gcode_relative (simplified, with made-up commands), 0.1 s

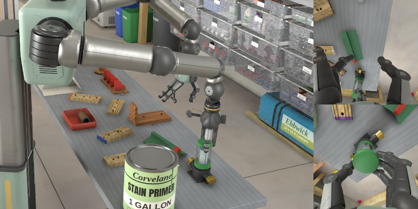R 625 8 1011, -1 0 -100, 20 98 0, 50, tips 0 -33 145, 23 33 145, 0 34 146, -23 18 144. L 544 291 1073, -6 -1 -100, 93 37 -6, 59, tips 0 39 145, 23 -100 132, 0 -37 146, -23 -102 129. Base. Camera 357 -1632 1901, 3 91 -41, 100 -1 6

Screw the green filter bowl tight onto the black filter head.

T1 G91 G1 X-1.3 Y-1.1 Z-0.1 A-0.2 B0.0 C-11.7 S34.5
T2 G91 G1 X0.0 Y0.0 Z0.0 A0.0 B0.0 C0.0 S59.6
